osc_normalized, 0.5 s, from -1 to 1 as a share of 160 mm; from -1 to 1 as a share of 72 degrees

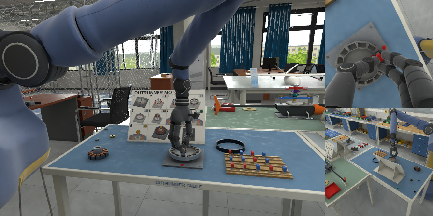R 369 -622 66, -16 3 -99, -67 73 13, 0, tips 0 -9 176, 15 14 178, -15 5 175. Base. Camera -493 -601 441, 97 6 -23, 6 -100 -4

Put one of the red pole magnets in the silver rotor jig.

[0.000, 0.001, -0.078, 0.000, 0.000, 0.000, 1.00, 0.000, 0.000, 0.000, 0.000, 0.000, 0.000, 0.000, 0.000, 0.000, 0.000, 0.000, 0.000]
